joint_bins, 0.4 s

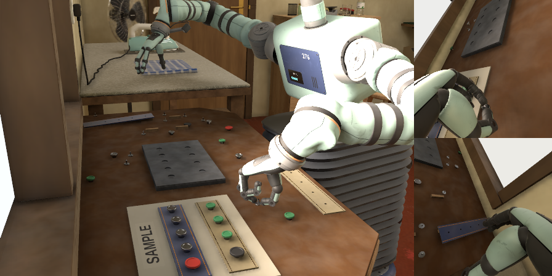R joints 77 103 -44 121 114 -68 39, 521 -295 164, 0 0 -100, 91 42 0, 81, tips 13 -10 103, 18 89 104, 3 90 105. L joints 38 80 -11 87 129 -82 -23, 557 417 32, 0 1 -100, -61 79 1, 3, tips 15 -27 90, 16 -48 92, 6 -38 54. Torso joints 103. Base. Camera 926 990 406, -40 -85 -34, -91 42 0

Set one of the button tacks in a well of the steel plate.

128 128 128 128 128 128 128 255 128 128 128 128 128 128 128 128 128 168 117 103 137 112 124 163 0 128 128 128 128 128 128 128 128 128 128 128 128 128
